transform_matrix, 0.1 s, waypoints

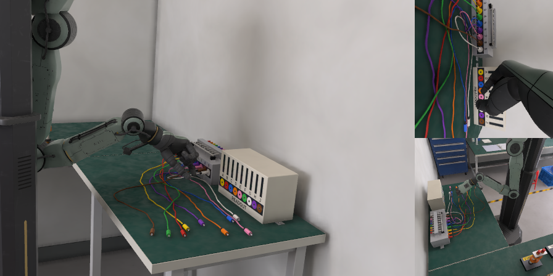R 380 -322 112, 12 -68 -72, 99 13 5, 8, tips 19 37 149, 21 75 150, 8 53 89, -13 48 79. Base. Camera -918 -1265 663, 80 54 -26, 58 -81 8
matrix: -0.063 0.990 0.125 0.380 0.719 0.132 -0.682 -0.322 -0.692 0.047 -0.721 0.112; gripper: 0.008; thumb: 0.019 0.037 0.149; index: 0.021 0.075 0.150; middle: 0.008 0.053 0.089; ring: -0.013 0.048 0.079
base: 0.000 0.000 0.000

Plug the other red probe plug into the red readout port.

matrix: 0.188 0.973 -0.133 0.316 0.679 -0.227 -0.698 -0.367 -0.709 0.041 -0.704 0.107; index: 0.020 0.075 0.151; ring: -0.013 0.048 0.080
base: 0.000 0.000 -0.001
